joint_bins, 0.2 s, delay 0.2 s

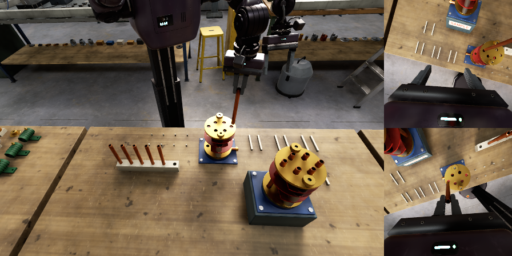R joints 124 -8 -123 74 -62 42 38, 514 66 358, 0 0 -100, -71 -71 0, 13. L joints 123 72 -116 123 -70 -1 -59, 478 271 348, 37 -13 -92, -34 -94 0, 82. Torso joints 916. Base. Camera 898 -288 736, -61 28 -75, 46 89 -4

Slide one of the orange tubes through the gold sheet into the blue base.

127 128 128 128 128 127 128 0 128 128 128 128 128 128 128 191 128 128 128 128
